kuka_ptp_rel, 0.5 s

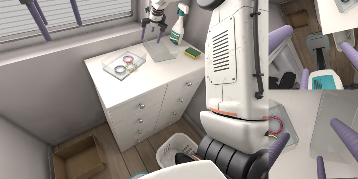R joints 139 21 -7 66 7 -63 -47, 755 -501 148, 27 -5 -96, 71 -66 23, 99. L joints 154 -6 34 62 28 -113 70, 592 -24 372, 0 0 -100, 0 -100 0, 116. Torso joints 744. Camera 125 -39 548, 57 -31 -76, -48 -88 0

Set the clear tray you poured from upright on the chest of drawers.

R: PTP_REL {A1 7.18, A2 -0.92, A3 -1.76, A4 7.65, A5 -0.87, A6 0.31, A7 0.99}
R: GRIP(116.0)
L: PTP_REL {A1 -0.24, A2 -0.11, A3 -0.03, A4 -0.32, A5 0.06, A6 -0.14, A7 0.04}
